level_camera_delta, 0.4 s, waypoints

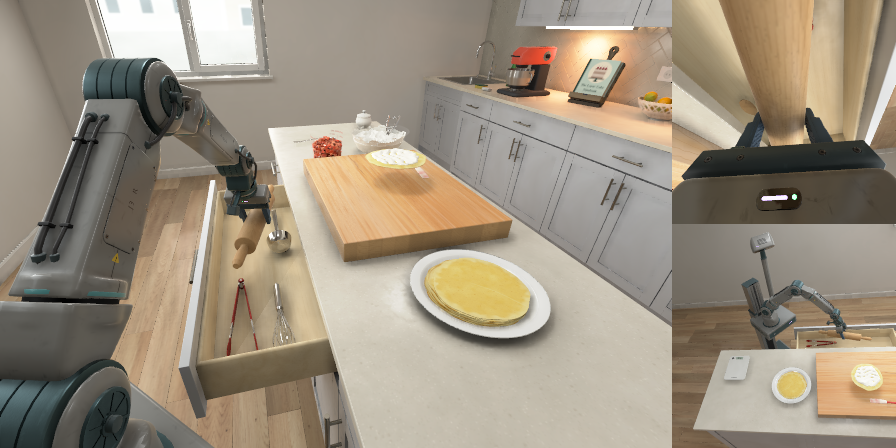R -229 485 861, 6 92 38, -100 5 5, 55. Camera 1422, 0 50 86, 100 0 0

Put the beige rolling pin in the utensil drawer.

R471579530497474495490
